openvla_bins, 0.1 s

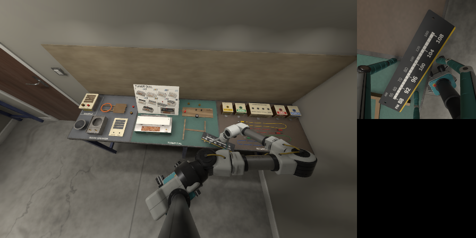R 358 220 1085, -4 46 89, -41 80 -43, 125, tips 0 -69 199, 60 35 200, -60 34 200. Base. Head -35 62. Camera 1080, -1 -46 -89

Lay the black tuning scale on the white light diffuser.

128 128 128 128 128 128 183 128 128 128 128 128 128 128 128 128 128 128 128 128 128
